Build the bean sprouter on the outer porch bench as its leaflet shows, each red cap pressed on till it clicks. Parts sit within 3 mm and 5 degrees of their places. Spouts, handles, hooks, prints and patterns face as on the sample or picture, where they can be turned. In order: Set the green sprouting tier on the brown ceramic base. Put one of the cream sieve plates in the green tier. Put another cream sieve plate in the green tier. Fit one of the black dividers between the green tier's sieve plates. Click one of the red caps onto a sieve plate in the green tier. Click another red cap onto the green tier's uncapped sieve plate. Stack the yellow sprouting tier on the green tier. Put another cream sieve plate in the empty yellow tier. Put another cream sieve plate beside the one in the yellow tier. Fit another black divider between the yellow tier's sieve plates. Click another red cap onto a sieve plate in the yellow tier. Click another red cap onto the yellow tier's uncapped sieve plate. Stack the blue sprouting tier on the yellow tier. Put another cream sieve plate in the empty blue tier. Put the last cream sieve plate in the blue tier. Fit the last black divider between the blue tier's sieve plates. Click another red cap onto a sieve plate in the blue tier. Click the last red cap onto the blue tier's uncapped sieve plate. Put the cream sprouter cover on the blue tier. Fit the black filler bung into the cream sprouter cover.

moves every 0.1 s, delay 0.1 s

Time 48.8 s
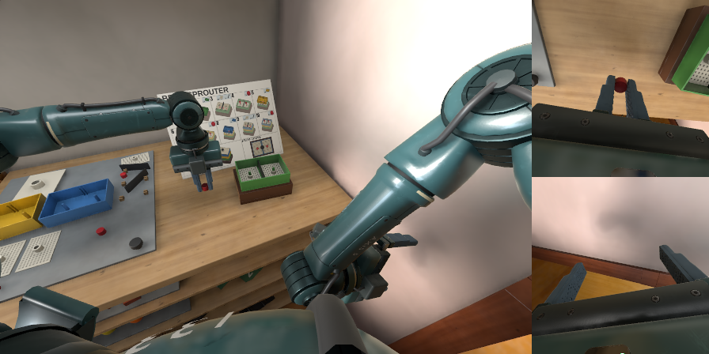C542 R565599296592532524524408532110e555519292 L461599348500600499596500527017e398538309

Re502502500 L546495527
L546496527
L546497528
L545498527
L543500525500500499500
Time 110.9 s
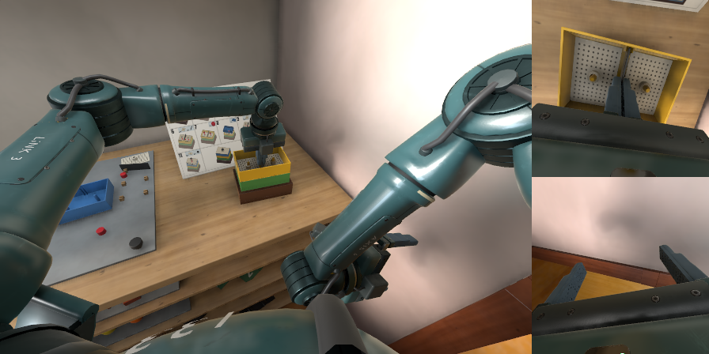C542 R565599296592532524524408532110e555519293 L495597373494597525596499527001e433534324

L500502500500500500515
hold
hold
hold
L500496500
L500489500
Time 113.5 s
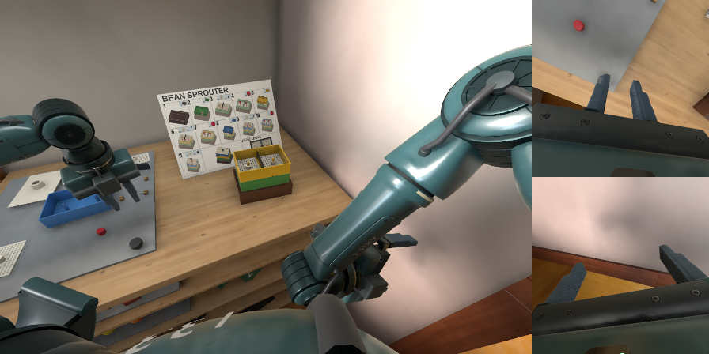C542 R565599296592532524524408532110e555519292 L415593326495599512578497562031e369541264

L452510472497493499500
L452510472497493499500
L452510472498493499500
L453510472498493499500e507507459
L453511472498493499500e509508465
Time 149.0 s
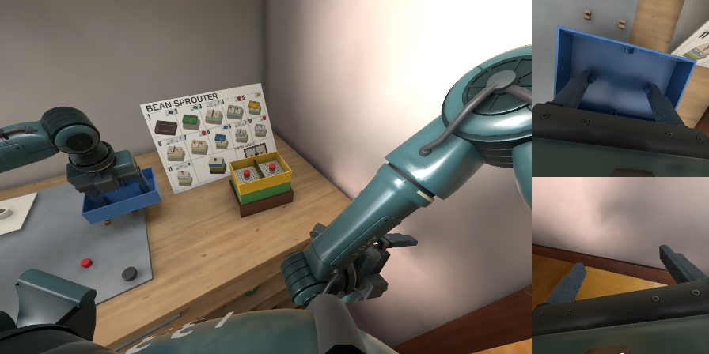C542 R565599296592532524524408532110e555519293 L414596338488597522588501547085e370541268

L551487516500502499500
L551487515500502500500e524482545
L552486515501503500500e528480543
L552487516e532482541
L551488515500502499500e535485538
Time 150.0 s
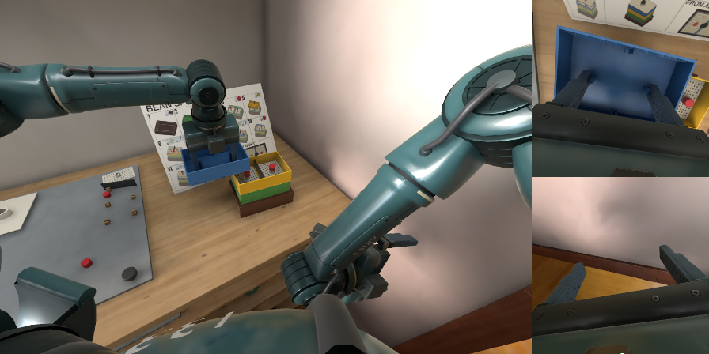C542 R565599296592532524524408532110e555519292 L469583355490597523592501540085e404525312

L550492514e545492518
L543495512500502500500
L535497510501502500500
L523501507
L513503504
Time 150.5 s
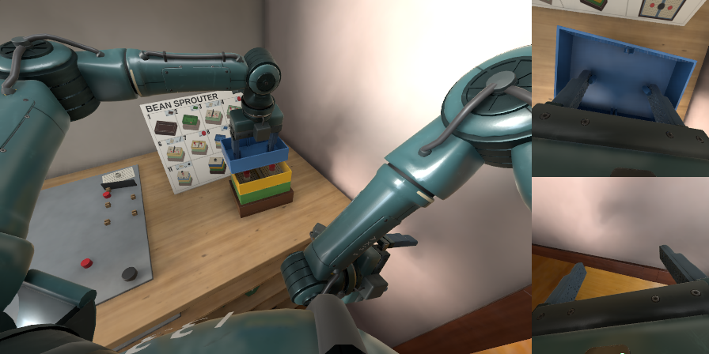C542 R565599296592532524524408532110e555519293 L492580362490597523593501537085e427522321

L506503502
hold
hold
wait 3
L499499499
hold
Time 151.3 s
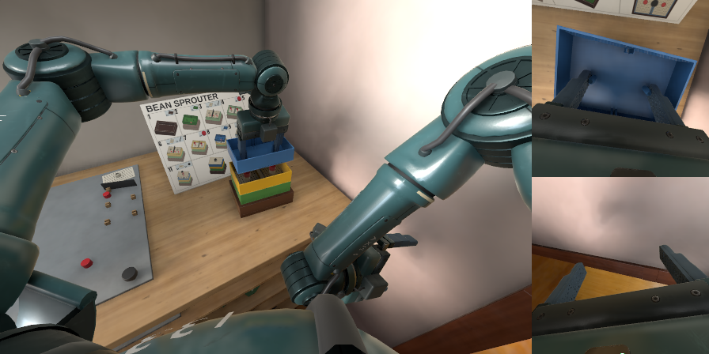C542 R565599296592532524524408532110e555519293 L495581363491597523593500537085e431523322

hold
hold
L500505500
L500510499
L500515498500501500500
L500515499501501500500
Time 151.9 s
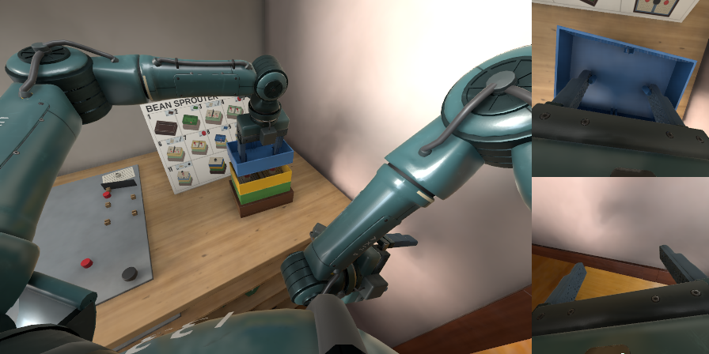C542 R565599296592532524524408532110e555519293 L494584362491597523593500537085e431524322

L500513499
L500510500
L500507500
L500505500
L500503500
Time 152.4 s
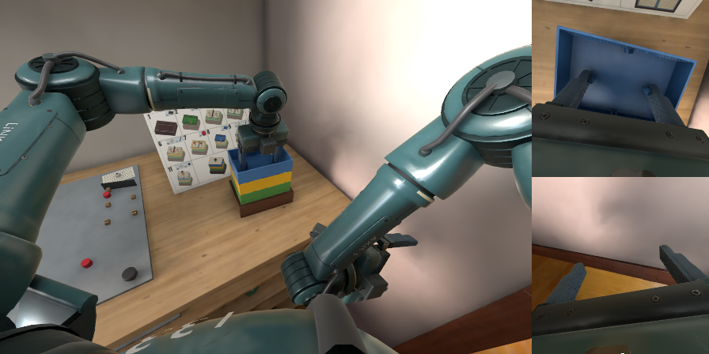C542 R565599296592532524524408532110e555519293 L494590362491597524593500536085e430527323

hold
hold
L500501500500500499515
hold
hold
hold
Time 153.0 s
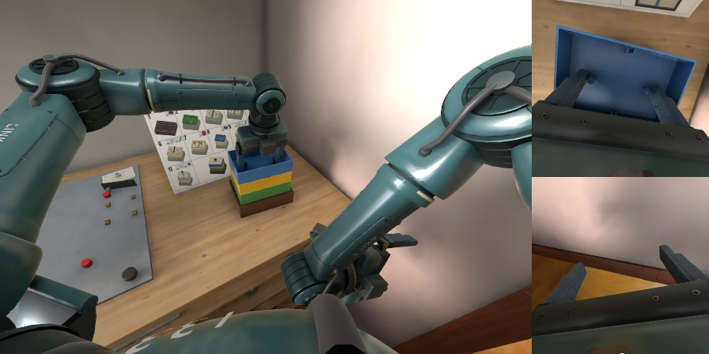C542 R565599296592532524524408532110e555519293 L494590362491597524593499536100e430527323

L500496500
L500490500
L499478500e499486497
L497464500
L486460502500501501500
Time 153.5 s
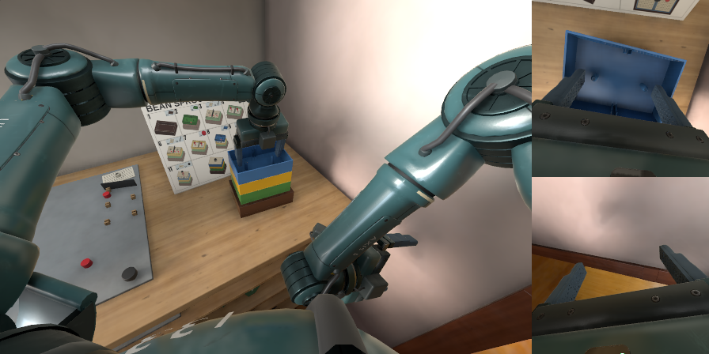C542 R565599296592532524524408532110e555519292 L494583362492597524593499536100e430524322

L468468506500502501500
L454478509501503500460
L448483510501504500460e458497483
L447486510500504500460e461499482
L447488510500503500460e463502481
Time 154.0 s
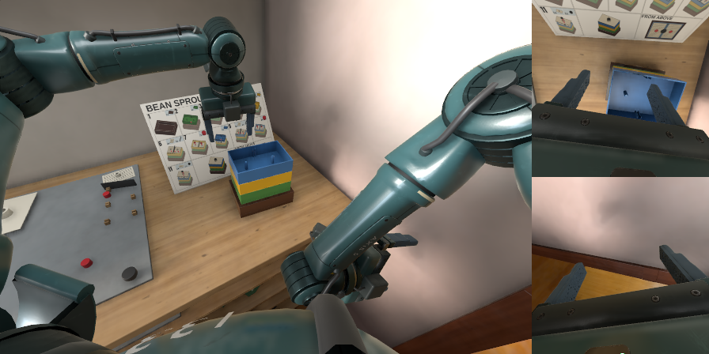C542 R566599296592532524524408532110e555519292 L474569366492596526595499531082e415519316

L447491510500503501460e466505481
L446493509500504501462e469507481
L447494510500504500500e471507480
L446495510501504500500e474507480
L446498510501503501500e477508481
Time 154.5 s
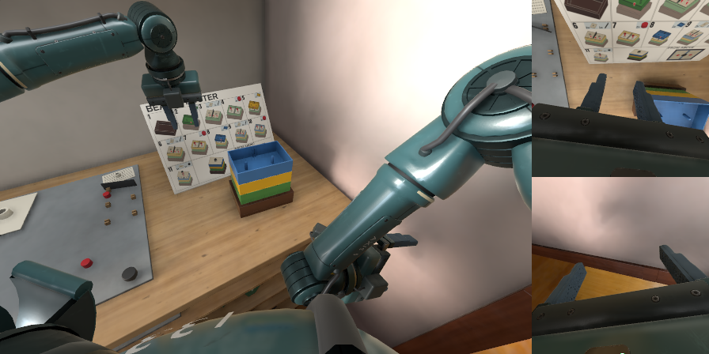C542 R565599296592532524524408532110e555519293 L445565371494596526597499524037e397522306

L447500510500503501500e480509482
L447502510500504500500e483508484
L447504510500504500500
L446507510501503500500
L448511510501503500500
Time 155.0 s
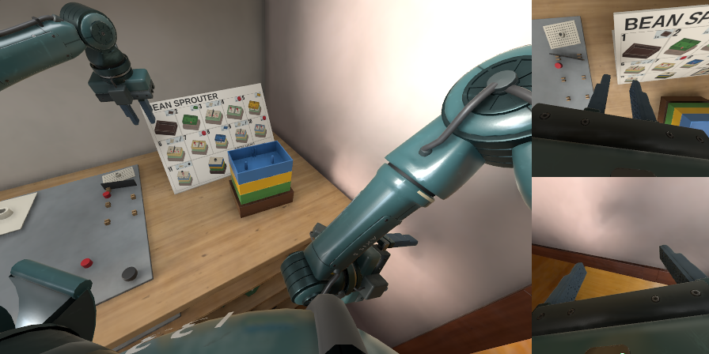C542 R565599296592532524524408532110e555519293 L415565377496596527598499518030e386526296

L449515510501504501500
L451518510501504501500
L452524509500503500500
L456530509500503500500
L460536508501503500500e499506499
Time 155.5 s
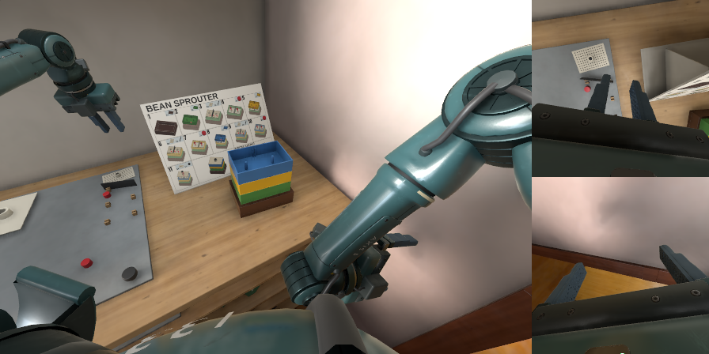C542 R565599296592532524524408532110e555519293 L388576382497596528599500512030e382532292

L466541507501503500500
L473545505
L481550504500501500500
L488547503
L494541502
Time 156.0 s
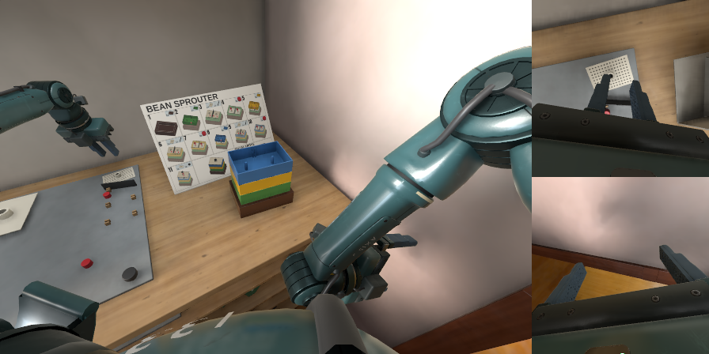C542 R565599296592532524524408532110e555520293 L372600384498596529600500508030e383537294

L498530501
L500519500
L500510500
L500504500
L500501500
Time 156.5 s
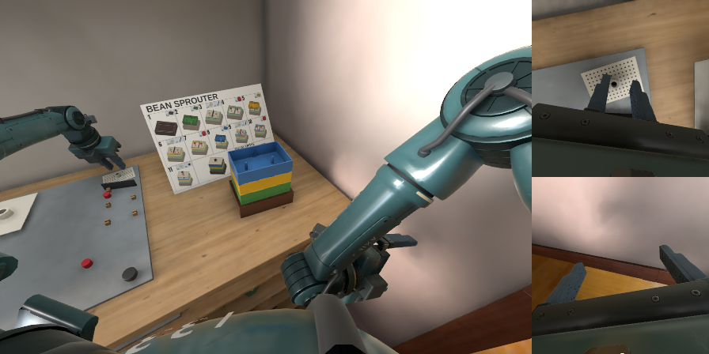C542 R565599296592532524524408532110e555520293 L371612385498596529600500508030e385542297

hold
hold
L498503499
L497507498
L496511497
L496514497
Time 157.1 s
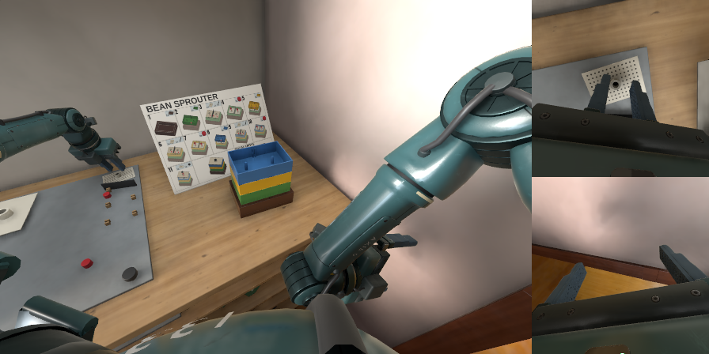C542 R565599296592532524524408532110e555520293 L370613384498596529600500508030e385543297

L497512498
L499508500
L500504501
hold
hold
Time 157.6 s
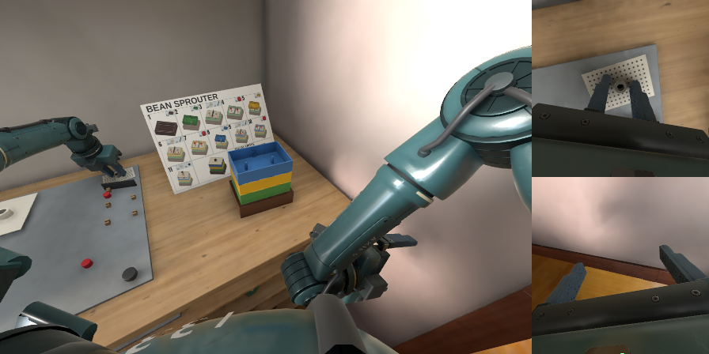C542 R565599296592532524524408532110e555520293 L369619383498596529600500508030e386545297

L500500500500501500480
hold
hold
hold
hold
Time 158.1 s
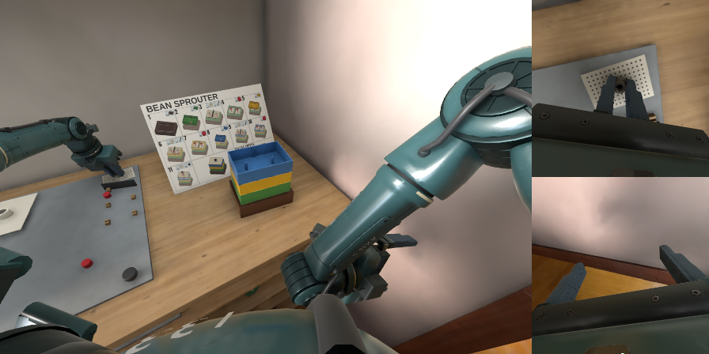C542 R565599296592532524524408532110e555520293 L369619384498596529600500507016e386545297

hold
L500499500500500500495
L500493499
L500484499
L500470500e495486495
L499458500
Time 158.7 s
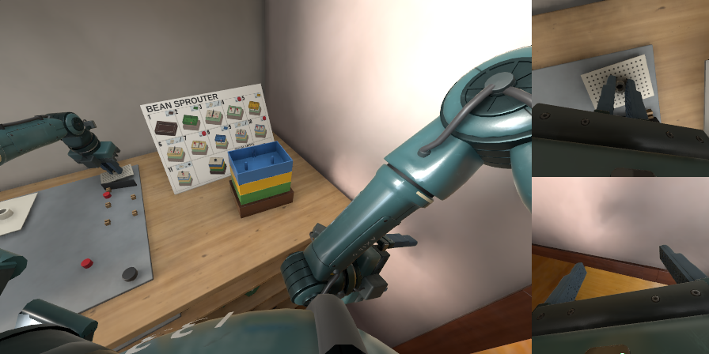C542 R565599296592532524524408532110e555520293 L369614383498596529600500507015e385544296

L500449500
L501447499500499500500
L504446499
L507446499500498500500
L513448498500495500500
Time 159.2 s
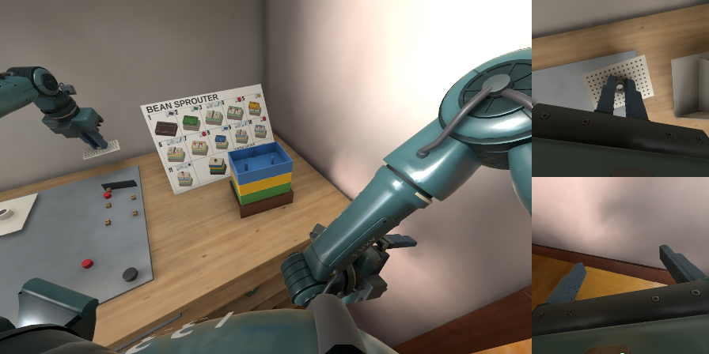C542 R565600296592532524524408532110e555520293 L370587383498595530600500508015e382536293

L521451497500494500500e502483501
L528456496499492501500
L534460495499490501500
L541467495500488500500
L545474494500486500500
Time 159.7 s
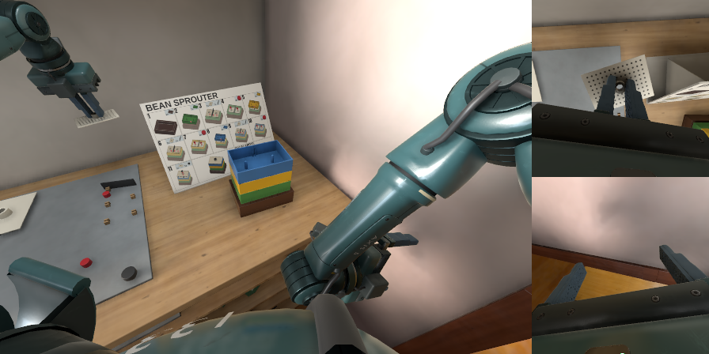C542 R565598296592532524524408532110e555519292 L385561381493596529597500523015e384527293

L548480493500486500500
L550485493500485500500
L551490494500485500500
L553495494500484500500e517487515
L553498493500484500500e519487516
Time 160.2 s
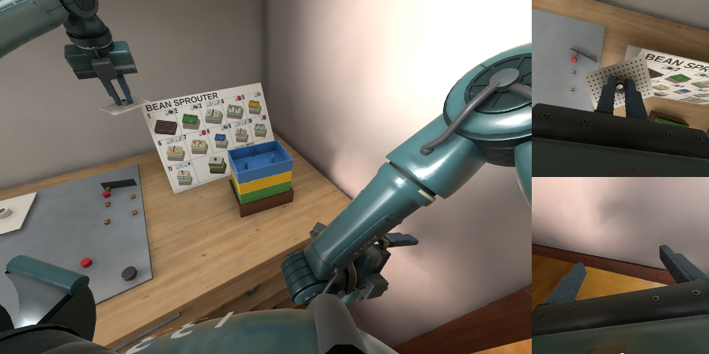C542 R565598296592532524524408532110e555519292 L412553378485595526588500548015e389522298

L553500492500484500500e522489517
L553503493500485499500e525491519
L553505493500485499500e527493519
L552507493500485499500e530493519
L552509493500484500500e533495519
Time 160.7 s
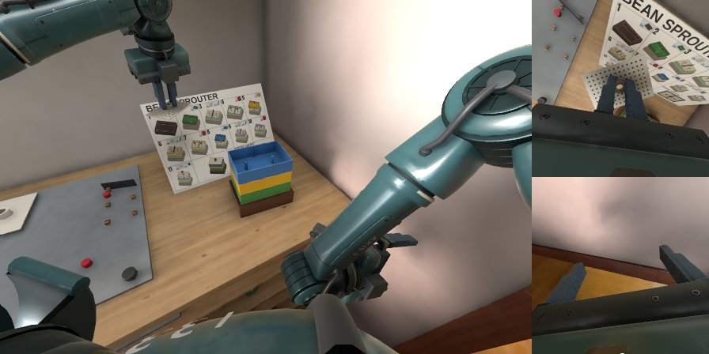C542 R565599296592532524524408532110e555519293 L441554374479596521570500571015e401517308

L552510493500484500500e536494518
L552512493500485500500
L551514493500485500500
L551515493500485500500
L551516493500486499500
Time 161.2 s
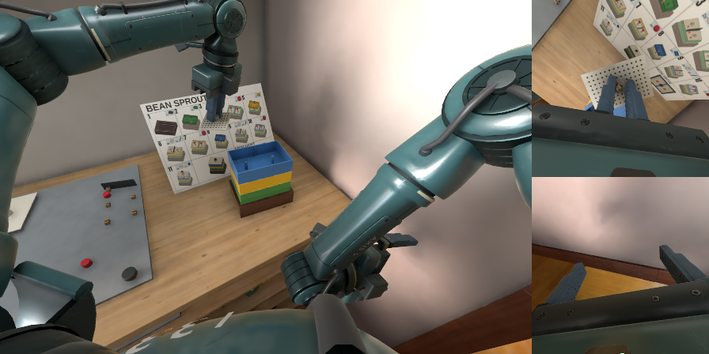C542 R565599296592532524524408532110e555519293 L469560370473595513546501589015e422515318

L550518492500486499500
L549520493501486500500e545506507
L547521493501487500500e544506504
L539521494500489500500
L529519496500491500500
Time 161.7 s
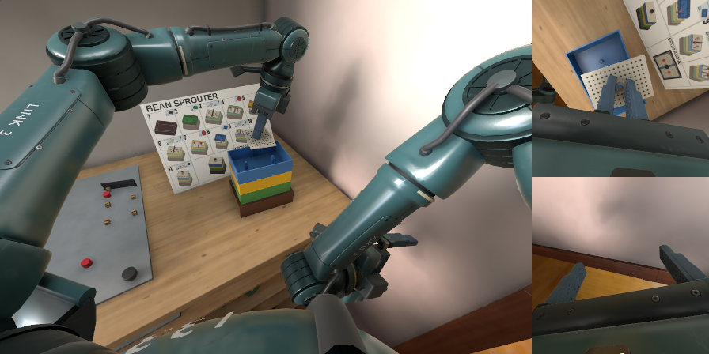C542 R565599296592532524524408532110e555519293 L495571366471595507522500598015e446519323

L518515498500495499500
L510510499500498499500
L504505499
hold
L500500500500500500500
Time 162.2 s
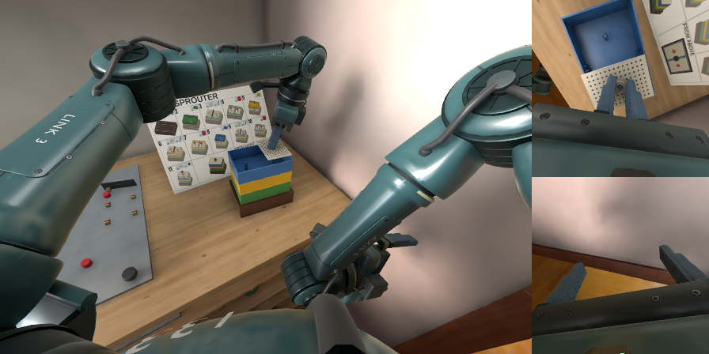C542 R565599296592532524524408532110e555519292 L503577365471596504515500599015e455523323

hold
L499501500
L499505501501500500500
L499509502502500500500
L500511502
L500510501
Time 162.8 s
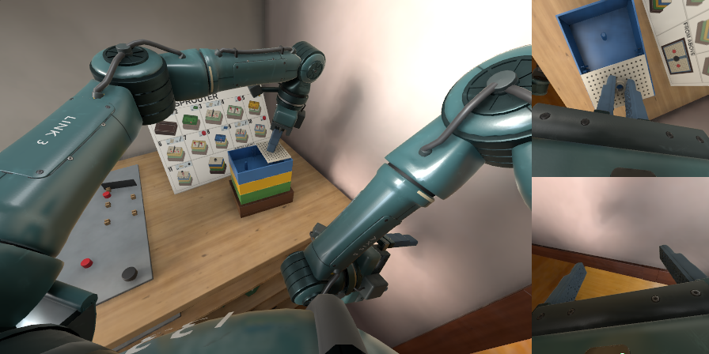C542 R565599296592532524524408532110e555519293 L502579366471596506515499599015e455524323

L500510500
L500511500
L500514501
L500516501
L500515500
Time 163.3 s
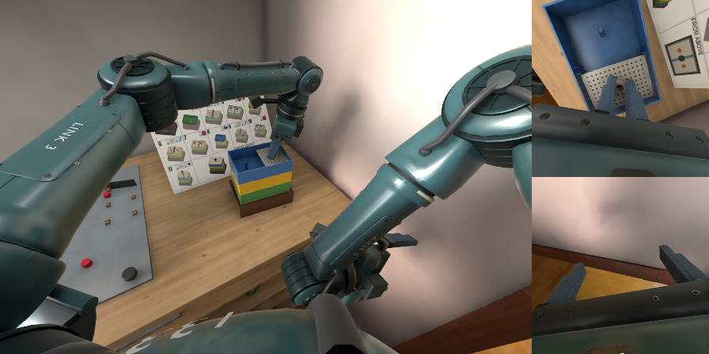C542 R565599296592532524524408532110e555519293 L502586366471596506515499599015e455527324

L500512500
L499506500
hold
hold
L500502500500500500511
hold
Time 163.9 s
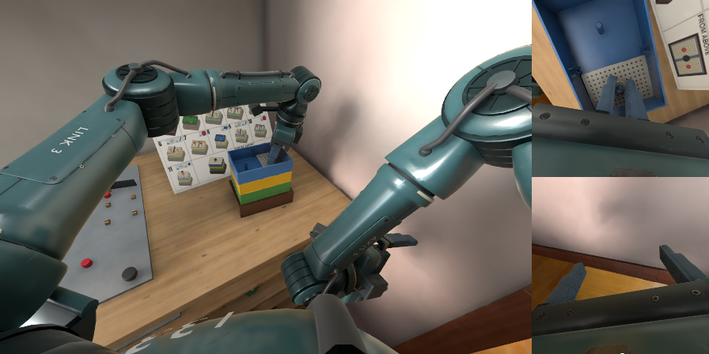C542 R565599296592532524524408532110e555519293 L502590366471596506515498599015e455530324

hold
hold
L500500499
L500494499
L499485500
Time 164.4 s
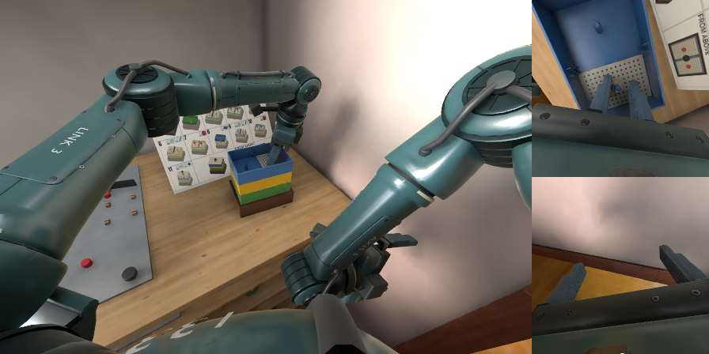C542 R565599296592532524524408532110e555519293 L502590366471596506515498599026e455530324

L497470499500501500500e496481497
L492462495500502499500
L475472487499504499500
L459490479498506498504
L451501475498508498500
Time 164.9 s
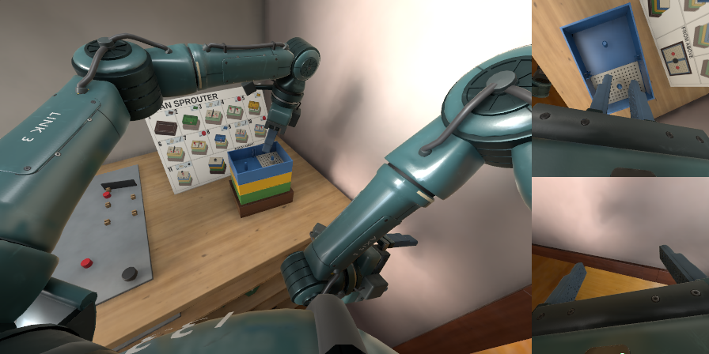C542 R565599296592532524524408532110e555519293 L497576363472596507518499598026e447522323

L450505473498509498500
L451507473498508498500e440501484
L451508474498508498500
L451509474498508499500
L450509474498508499500
